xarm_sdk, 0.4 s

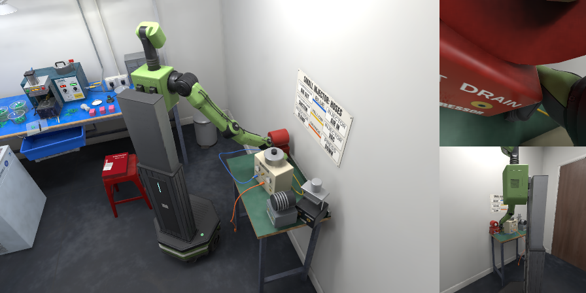R 290 -651 797, -12 -11 -99, 41 -91 5, 19, tips 17 23 106, 17 71 107, 6 43 74, -10 40 66. Base. Camera -1040 -930 2131, 67 36 -65, 42 -91 -7
arm.set_servo_cartesian([290.4, -650.9, 797.3, 177.2, 8.9, 24.0])
arm.set_gripper_position(166)
arm.move_thumb(16.9, 23.4, 106.5)
arm.move_index(17.1, 70.8, 107.5)
arm.move_middle(6.0, 43.5, 74.3)
arm.move_ring(-10.1, 40.2, 66.2)
base.move(0.0, 0.0, 0.0)

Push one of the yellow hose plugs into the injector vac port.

arm.set_servo_cartesian([290.0, -651.4, 797.4, 177.1, 9.0, 24.0])
arm.set_gripper_position(94)
arm.move_thumb(16.9, 27.9, 106.5)
arm.move_index(17.6, 63.9, 107.5)
arm.move_middle(6.0, 43.6, 74.0)
arm.move_ring(-10.1, 40.0, 66.1)
base.move(-0.1, 0.0, 0.0)
